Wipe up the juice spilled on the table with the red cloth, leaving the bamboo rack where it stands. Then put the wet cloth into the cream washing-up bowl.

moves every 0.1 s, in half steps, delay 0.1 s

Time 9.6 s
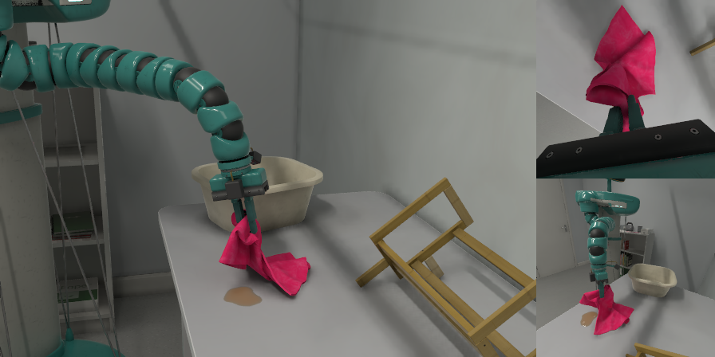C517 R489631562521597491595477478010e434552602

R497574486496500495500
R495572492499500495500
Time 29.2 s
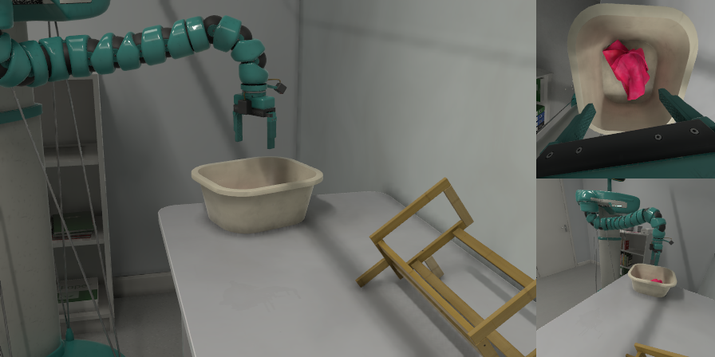C517 R490602667502600500572499431110e435537666

R490468497
R496486500
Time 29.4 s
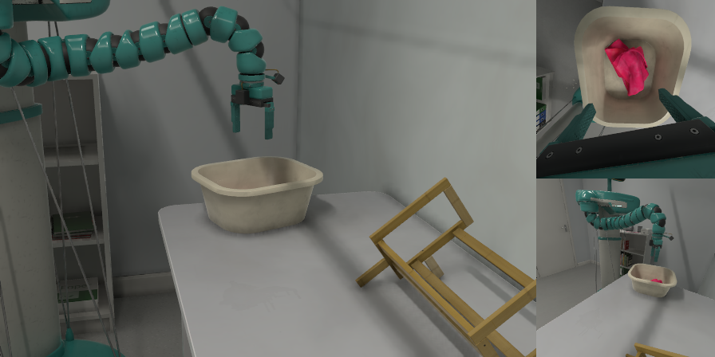C517 R489596666501600500572499431110e433534667

hold
Re500486500
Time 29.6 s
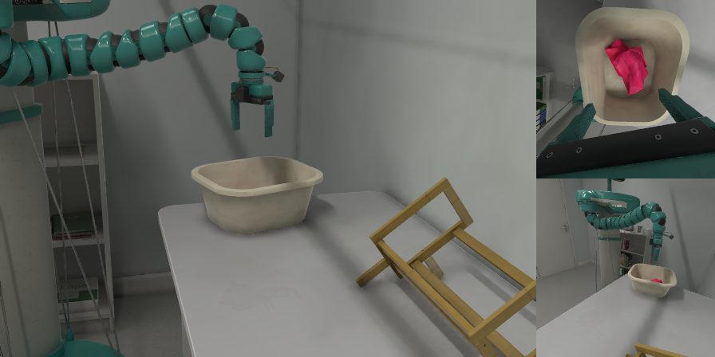C517 R489596666501600500572499431110e433534667

hold
hold
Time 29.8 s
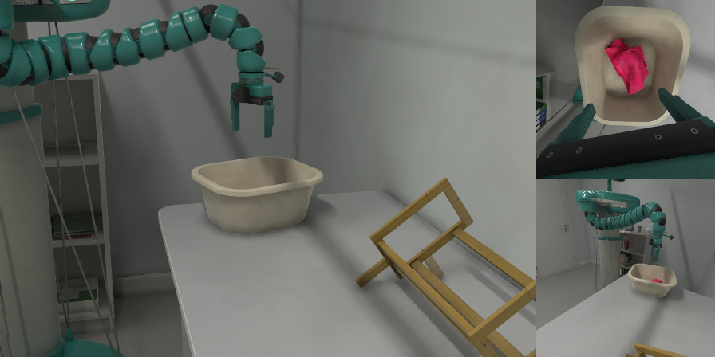C517 R489596666500600500572500431110e433532667

hold
hold
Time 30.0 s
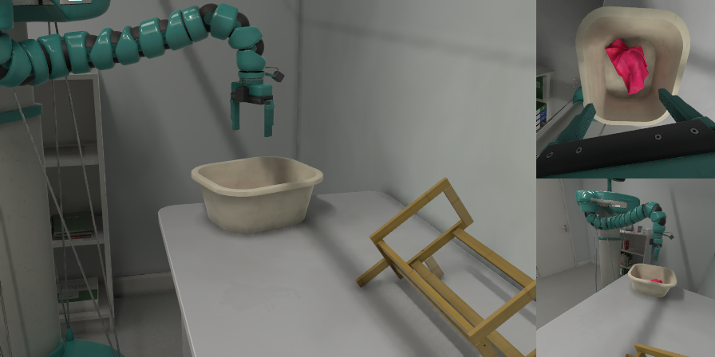C517 R489596666500600500572499431110e433532667

hold
hold
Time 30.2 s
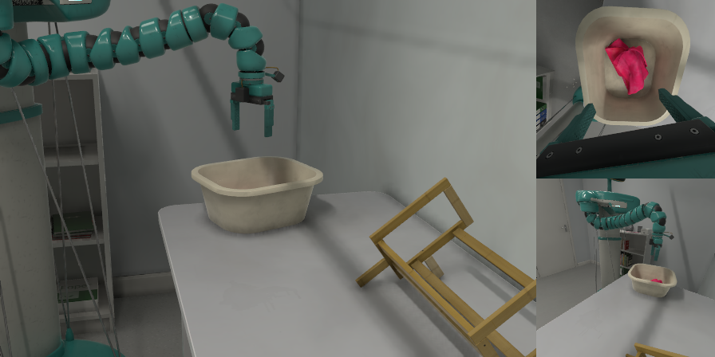C517 R489596666500600500572499431110e433532667

hold
hold
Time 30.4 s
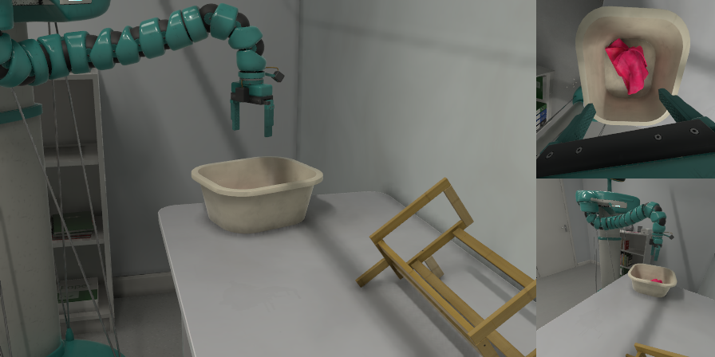C517 R489596666500600500572499431110e433532667

hold
hold
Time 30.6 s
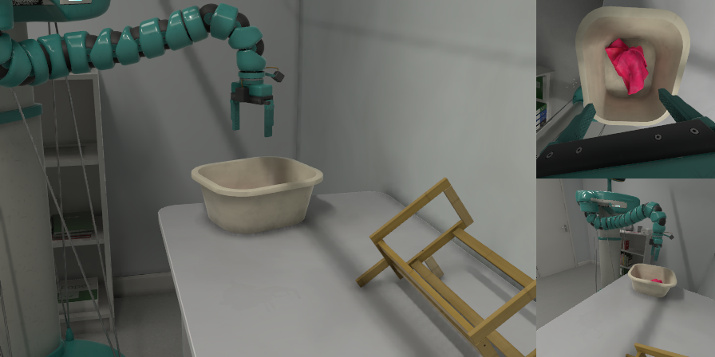C517 R489596666500600500572499431110e433532667

hold
hold
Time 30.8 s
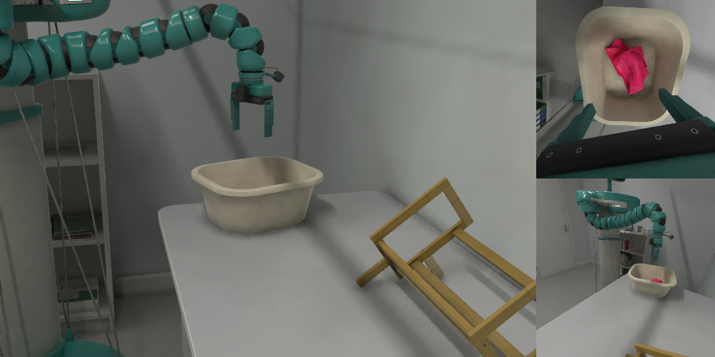C517 R489596666500600500572499431110e433532667

hold
hold
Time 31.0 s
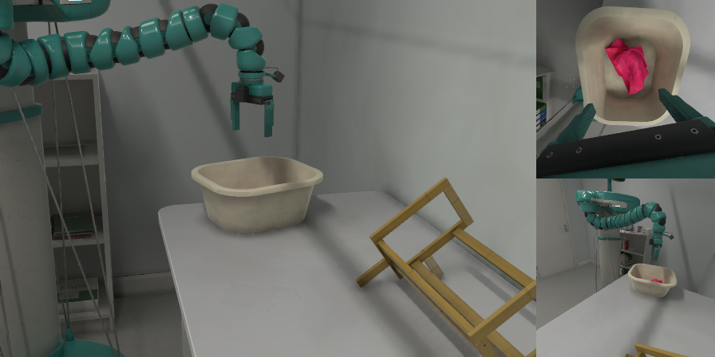C517 R489596666500600500572499431110e433532667

hold
hold
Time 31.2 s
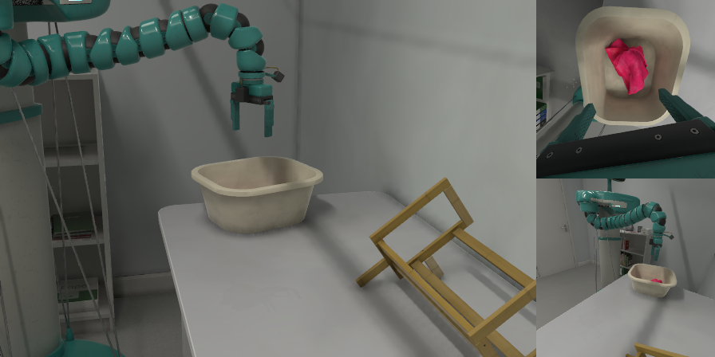C517 R489596666500600500572499431110e433532667

done
